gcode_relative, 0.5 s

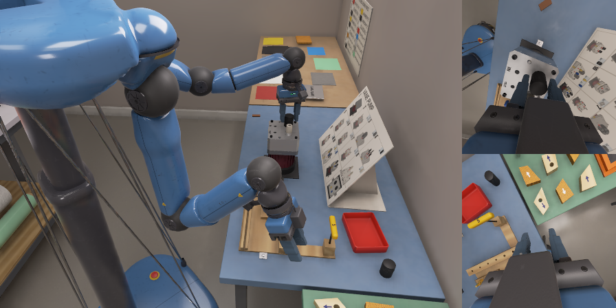R 242 -522 994, 19 -36 -91, -88 -47 0, 40. L 638 -117 1030, 0 0 -100, 83 -55 0, 41. Base. Camera -190 -836 1650, 49 64 -59, 78 -62 -3

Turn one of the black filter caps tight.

T2 G91 G1 X0.0 Y0.0 Z0.0 A0.0 B0.0 C0.4 S0.5
